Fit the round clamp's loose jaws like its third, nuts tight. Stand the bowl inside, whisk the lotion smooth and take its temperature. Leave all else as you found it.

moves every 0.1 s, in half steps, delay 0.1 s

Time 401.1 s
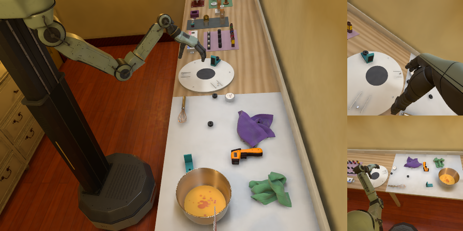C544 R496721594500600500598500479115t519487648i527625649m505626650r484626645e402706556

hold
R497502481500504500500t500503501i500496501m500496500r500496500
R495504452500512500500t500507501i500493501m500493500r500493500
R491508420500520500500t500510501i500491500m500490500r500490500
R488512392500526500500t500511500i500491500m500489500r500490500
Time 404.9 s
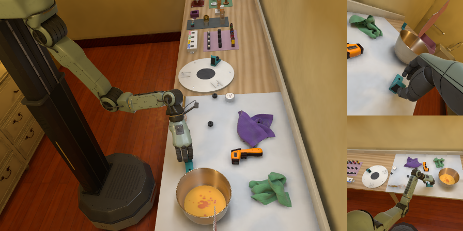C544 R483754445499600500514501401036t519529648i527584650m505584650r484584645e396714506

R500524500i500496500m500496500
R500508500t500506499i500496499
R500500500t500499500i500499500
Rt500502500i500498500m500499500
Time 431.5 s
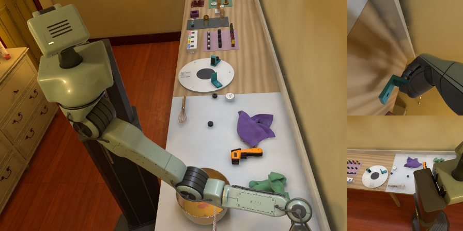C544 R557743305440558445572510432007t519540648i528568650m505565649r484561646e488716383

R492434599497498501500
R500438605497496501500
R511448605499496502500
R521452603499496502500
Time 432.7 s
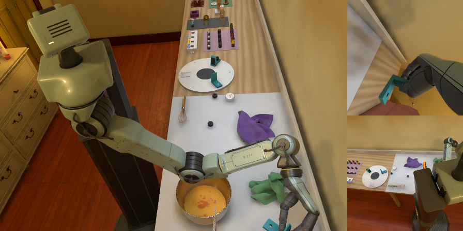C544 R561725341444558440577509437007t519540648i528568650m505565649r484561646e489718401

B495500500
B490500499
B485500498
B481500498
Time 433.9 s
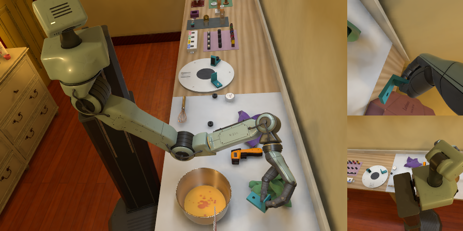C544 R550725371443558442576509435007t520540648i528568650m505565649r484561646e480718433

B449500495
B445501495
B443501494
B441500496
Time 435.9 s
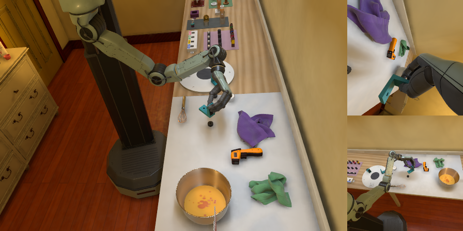C544 R514725492438558447570509429007t520540648i528568650m505565649r484561646e450718559

B449500494
B452500495
B455500495
B458500496
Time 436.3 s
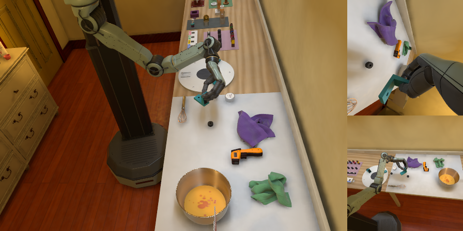C544 R509725511437558447569509428007t520540648i528568650m505565649r484561646e446718579

B461500496
B465500497
B470500497
B474500497
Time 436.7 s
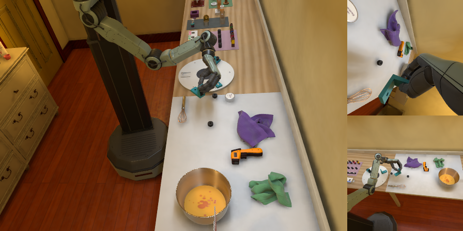C544 R506724525437558448568509427007t520540648i528568650m505565649r484561646e443718594

B478500497
B482500498
B486500499
B490500500
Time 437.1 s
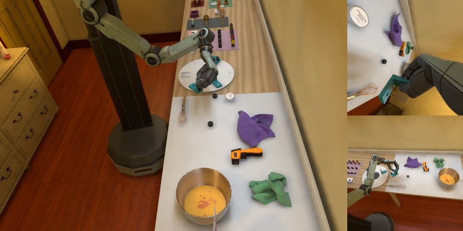C544 R504725532436558449568509427007t520540648i528568650m505565649r484561646e442718602

B495500500
hold
Ri499487495m500496498
hold
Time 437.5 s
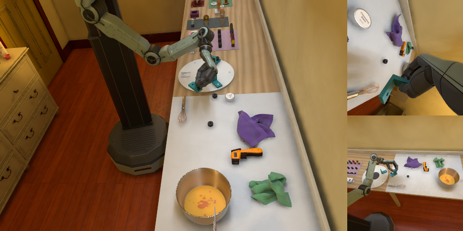C544 R504725533436558449567509427007t520540648i528568650m505565649r484561646e441718603

hold
hold
R497506527500492500500
R493514556500484500500
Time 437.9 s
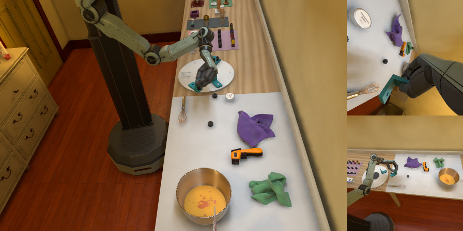C544 R504725535438558447569509428007t520540648i528568650m505565649r484561646e440720604

R488522587498478499500
R483524608498472499500
R481528618500468500500
R481528618500468500500
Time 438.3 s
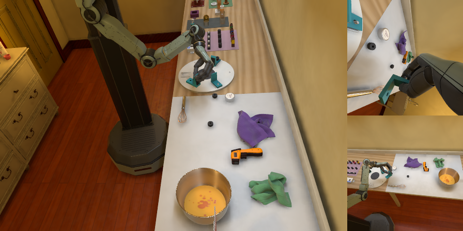C544 R501731557451558435583508445007t520540648i528568650m505565649r484561646e428732616

R481528618500468500500
R479524618500468500500
R477522619500468500500
R474520620500468500500
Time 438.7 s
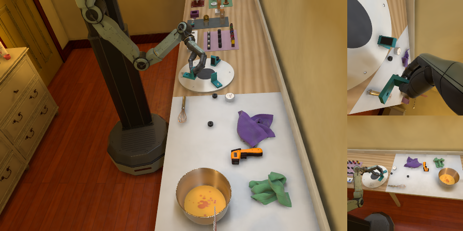C544 R497736583470558424594507468007t520540648i528568650m505565649r484561646e412741626

R472516619500468500500
R473516617500468500500
R474518611500470500500
R477524599500474500500
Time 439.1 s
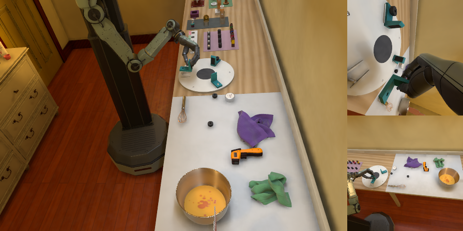C544 R492740608490557419599506492007t520540648i528568650m505565649r484561646e398746631

R485534563502482501500
R493542525
R500530504
R502512501
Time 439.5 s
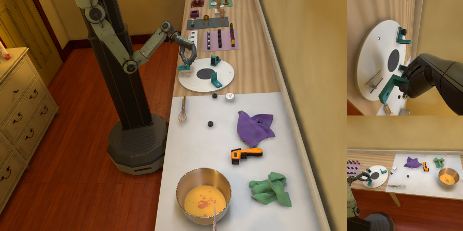C544 R490747616496557418600506500007t520540648i528568650m505565649r484561646e392748631

hold
hold
hold
hold
hold
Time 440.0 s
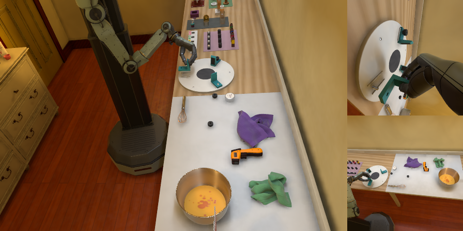C544 R490747617496558418600506500007t520540648i528568650m505565649r484561646e392748631

R500502500499498497500
R500506500
R500510500499498497500
R502512501497498497500
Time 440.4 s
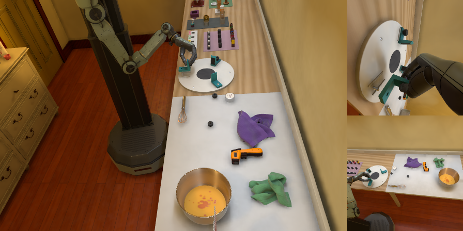C544 R490748617498557418600504501007t520540648i528568650m505565649r484561646e391748631

R502512501497500497500
R500510500497500497500
R500510500
R498510499
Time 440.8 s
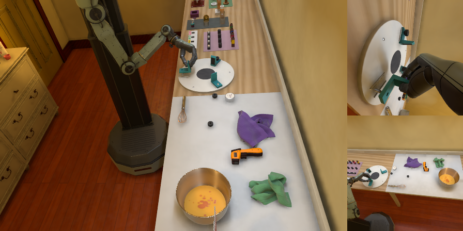C544 R491751617500556417600502501007t520540648i528568650m505565649r484561646e389749630

R500510500
R500510500
R500510500
R500510500t503517495i499486495m501496499
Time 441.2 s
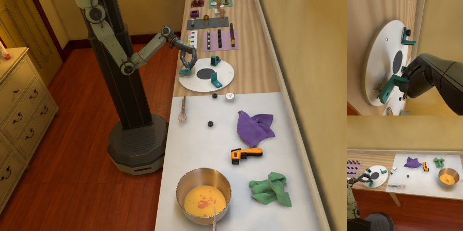C544 R491753617500556417600502501007t520540648i528568650m505565649r484561646e388749630

R500510500
R500508500
R500508500
R500510500
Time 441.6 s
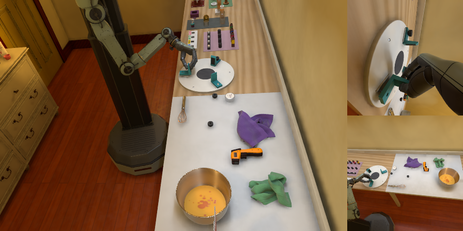C544 R491755617500556417600502501007t520540648i528568650m506565650r484561646e387749629

R500510500
R498510499
R498510499
R500510500
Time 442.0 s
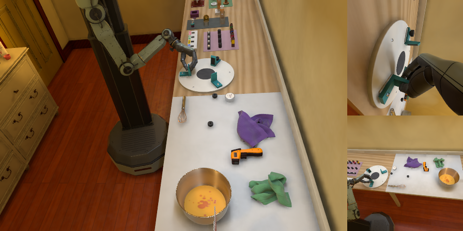C544 R491758616500556417600502501007t520540648i527568650m506565650r484561646e386749629

hold
hold
R500500500
hold
hold
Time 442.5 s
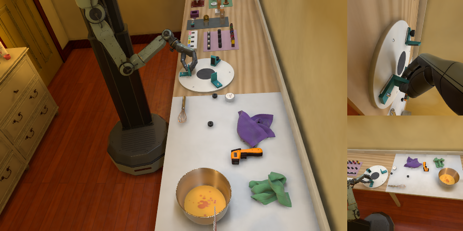C544 R491758617500556417600502501007t520540648i527568650m506565650r484561646e386749629

hold
R500500500
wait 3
Rt504516495i499488495m500497498
Rt502507498i499494498m500498499
Rt500499500i501500500m500500501
Ri500501500m500501500r500501500
Ri500501500
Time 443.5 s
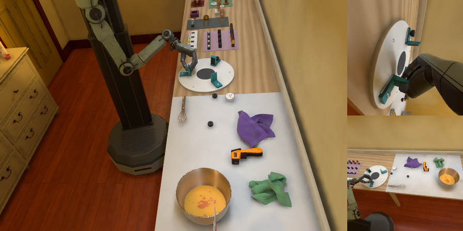C544 R491758617500556417600502501011t520538648i527569650m506566650r484562646e386749629

Rt500500499i500501500m500502500r500502500
Rt500498500i500502500m500502500r500503500
Rt500494500i500507500m500506500r500507500
Rt500492501i500510500m500512500r500512500
Rt500490501i500511500m500513500r500517500
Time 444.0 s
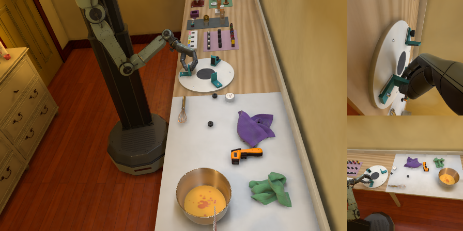C544 R491758617500556417600502501019t519534648i527574650m506571650r484567646e386749629

Rm500511500r500511500
Rt500497500r500509500
Rt500501500r500505500
hold
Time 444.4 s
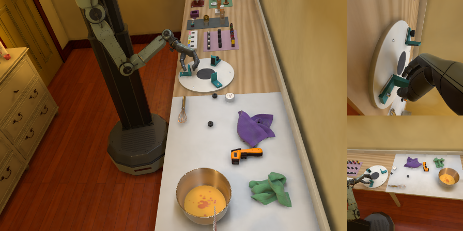C544 R491758617500556417600502501037t519527649i527583650m506584650r484582646e386749629

hold
R500484500
R500464500
R500452500
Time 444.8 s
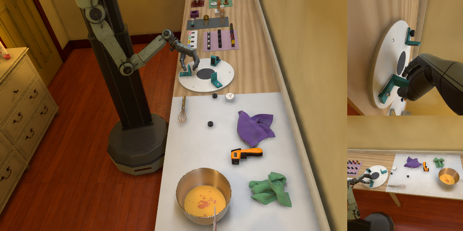C544 R491755617500556417600502501036t519528649i527583650m506584650r484585646e387749629

R498452499
R500466500
hold
R501498498
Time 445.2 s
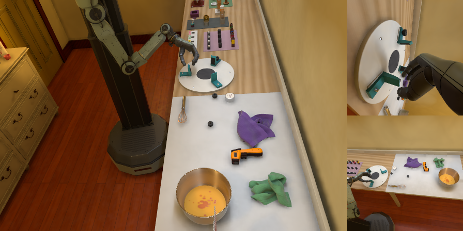C544 R491747617500556417600502501036t519528649i527583650m506584650r484585646e390748631

hold
hold
Rt500498500i500504500m500498499
Rt500488502i498516502m500485489r500490495
Rt500474501i495530501m501474470r501473479
